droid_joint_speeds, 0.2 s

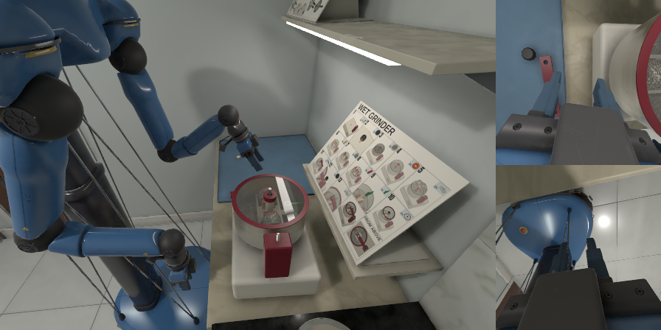R joints 0 -36 116 0 -80 0, 204 -217 -16, -1 0 -100, 0 -100 0, 26. L joints -17 3 126 -2 -101 4, 493 99 230, 46 -11 -88, -21 -98 1, 50. Torso joints 731. Base. Camera 409 -620 758, 4 80 -59, 100 -8 -4

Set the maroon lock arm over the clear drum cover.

[0.01, 0.00, 0.00, 0.00, 0.00, -0.01, 0.73, 0.11, -0.42, -0.35, -0.23, 0.64, 0.47, 0.47, 0.000, 0.000, 0.000, 0.00]
